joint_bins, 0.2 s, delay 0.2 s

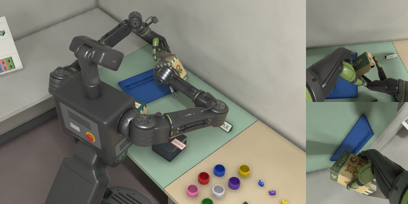R joints 79 30 -84 113 44 -57 -58, 533 10 169, 94 7 -35, -27 77 -58, 96, tips 15 -11 123, 21 104 124, 4 101 126, -13 100 122, -28 106 101. L joints 70 26 -40 88 72 -92 59, 542 63 250, -30 -55 -78, -95 9 31, 67, tips 16 8 124, 15 -104 124, 6 -43 74, -10 -40 66, -21 -39 59. Torso joints 365. Base. Camera -682 -845 1396, 57 45 -69, 61 -79 -2

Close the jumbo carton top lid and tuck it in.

128 128 128 128 128 128 128 223 128 128 128 128 128 128 128 128 128 128 128 128 128 128 128 128 128 128 127 129 127 128 181 128 128 128 128 128 128 128 128 128 128 128 128 128 128 128 128 128 128 128
